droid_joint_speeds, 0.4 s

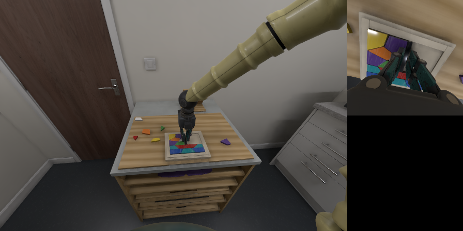R joints 147 13 31 120 -41 -43 48, 605 -60 58, 0 0 -100, 10 -100 0, 16. Torso joints 526. Base. Camera 138 0 531, 82 1 -58, 1 -100 0

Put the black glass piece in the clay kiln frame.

[0.03, 0.01, 0.03, -0.02, 0.04, -0.06, -0.02, 0.86, 0.000, 0.000, 0.000, 0.000]
